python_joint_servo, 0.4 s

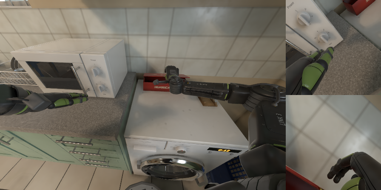R joints 94 57 -104 103 -1 -65 101, 653 -339 988, 71 -24 -66, 62 -23 75, 30, tips 15 24 124, 24 69 126, 7 69 125, -10 40 67, -21 39 59. L joints 88 60 -56 133 82 -91 51, 381 180 1020, 0 0 -100, -94 35 0, 30, tips 56 -104 74, 27 -144 97, 4 -153 102, -17 -145 98, -40 -123 86. Torso joints 328. Base. Camera 105 -22 1307, 75 -19 -64, -25 -97 0
right.servo_j([1.637, 0.997, -1.813, 1.801, -0.020, -1.131, 1.762])
right.gripper.move(0.030)
right.move_thumb(0.015, 0.024, 0.124)
right.move_index(0.024, 0.069, 0.126)
right.move_middle(0.007, 0.069, 0.125)
right.move_ring(-0.010, 0.040, 0.067)
right.move_little(-0.021, 0.039, 0.059)
left.servo_j([1.543, 1.048, -0.984, 2.326, 1.436, -1.594, 0.884])
left.gripper.move(0.030)
left.move_thumb(0.056, -0.104, 0.074)
left.move_index(0.027, -0.144, 0.097)
left.move_middle(0.004, -0.153, 0.102)
left.move_ring(-0.017, -0.145, 0.098)
left.move_little(-0.040, -0.123, 0.086)
torso.move(0.328)
base.move(0.000, 0.000, 0.000)

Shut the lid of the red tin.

right.servo_j([1.540, 1.004, -1.821, 1.836, -0.147, -1.183, 1.847])
right.move_thumb(0.015, 0.025, 0.124)
right.move_little(-0.021, 0.040, 0.059)
left.move_middle(0.004, -0.153, 0.101)
base.move(0.000, 0.000, -0.001)
